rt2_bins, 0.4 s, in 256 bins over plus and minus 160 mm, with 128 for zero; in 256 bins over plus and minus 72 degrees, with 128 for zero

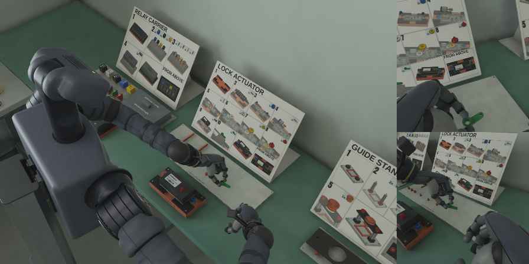R 408 -210 122, -29 51 -81, 87 50 0, 15, tips 17 26 106, 17 68 108, 6 43 74, -10 40 66, -22 39 59. L 503 -38 76, 10 -46 -88, -98 -20 0, 5, tips 16 -31 124, 16 -59 126, 6 -44 66, -10 -41 59, -22 -41 53. Camera -113 -804 1388, 38 56 -73, 82 -57 -1

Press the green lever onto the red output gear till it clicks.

0 128 128 128 128 128 128 216 128 128 128 128 128 128 128 128 128 128 128 128 128 128 128 72 151 145 127 129 115 255 128 124 127 129 133 126 128 128 126 128 127 127 128 128 126
